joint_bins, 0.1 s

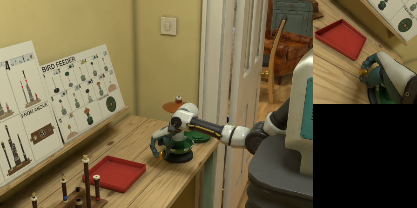R joints 26 6 72 6 -60 -1, 587 -282 833, 0 0 -100, 100 -2 -1, 19, tips 15 29 124, 24 61 125, 7 64 126, -10 43 56, -22 42 51. Torso joints 414. Base. Camera -52 1034 1623, 42 -83 -36, -89 -45 0

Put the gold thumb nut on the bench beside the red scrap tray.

129 128 121 128 134 127 10 128 128 128 128 128 128 128 128 128 128 128 128 128 128 128 128 128 128 128
